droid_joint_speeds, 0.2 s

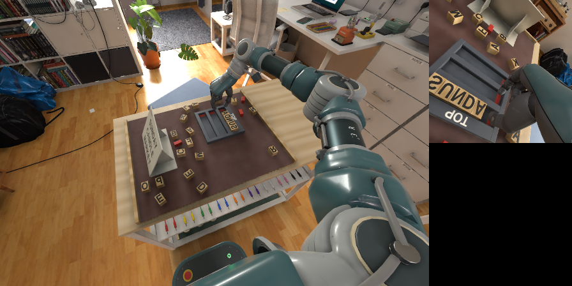R joints 78 46 -81 58 119 -79 -84, 617 -250 67, 3 -1 -100, 0 100 -1, 21, tips 15 22 124, 15 72 125, 6 44 66, -10 41 59, -22 40 53. Torso joints 579. Base. Camera 121 -31 550, 54 -21 -81, -36 -93 0

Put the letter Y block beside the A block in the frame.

[0.05, -0.63, 0.12, -0.60, -0.18, 0.19, -0.21, 0.77, 0.000, 0.000, 0.000, 0.000, 0.000, 0.000, 0.000, -0.001, 0.018, 0.000, -0.006, 0.024, 0.002, 0.003, 0.011, 0.000, 0.000, 0.000, 0.00]
